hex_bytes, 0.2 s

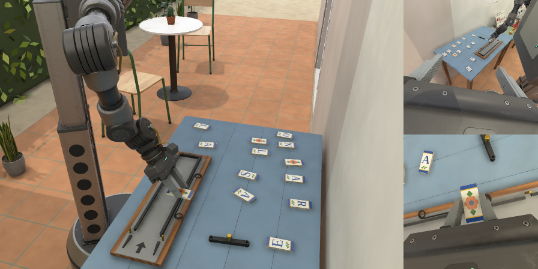R -65 707 836, 54 82 -18, -32 0 -95, 34. L -157 302 1709, 37 33 -87, -93 17 -33, 110. Camera 798, 0 53 85, 100 0 0

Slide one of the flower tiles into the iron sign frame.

783A587C07FB8147E5D0B800800800800800800000
